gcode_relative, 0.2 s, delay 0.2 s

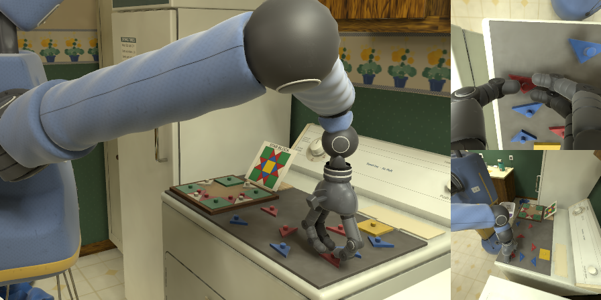R 709 -337 30, 0 0 -100, -22 98 0, 17, tips 0 -21 158, 15 19 160, -15 18 160. Base. Camera 153 -1168 523, 33 91 -25, 94 -33 1

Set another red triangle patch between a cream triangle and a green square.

G91 G1 X-0.4 Y0.2 Z-0.7 A0.0 B0.0 C0.0 S5.1
M100 (thumb) 0.0 2.1 0.1
M100 (index) 0.0 -2.8 0.0
M100 (middle) 0.0 -2.6 0.0
